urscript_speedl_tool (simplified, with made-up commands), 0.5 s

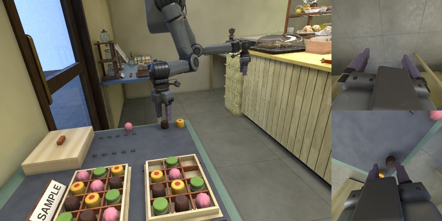R -38 373 819, -1 100 -1, -74 0 68, 48. L 581 379 1551, 0 100 0, -14 0 -99, 94. Base. Camera 1369, -3 39 92, 100 8 0

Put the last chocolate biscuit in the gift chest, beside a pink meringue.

right: speedl(in_tool([-0.019, 0.022, 0.000, 0.01, -0.01, 0.01]), a=5)
right: rq_move(124)
left: speedl(in_tool([0.000, 0.000, 0.000, 0.00, 0.00, 0.00]), a=5)
left: rq_move(0)
set_base([0.000, 0.000, 0.000])
